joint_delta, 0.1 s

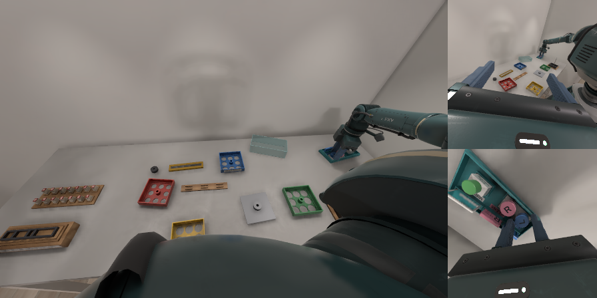R joints 45 85 -69 58 -80 67 101, 323 -690 31, 1 0 -100, -75 66 -1, 35. L joints -9 42 47 115 -46 90 -53, 318 331 331, 32 -95 -7, -95 -32 -7, 110. Torso joints 384. Base. Head -25 45. Camera 103 -34 534, 64 -30 -71, -42 -91 0

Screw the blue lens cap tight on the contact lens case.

R495500510500496506240508 B500500500
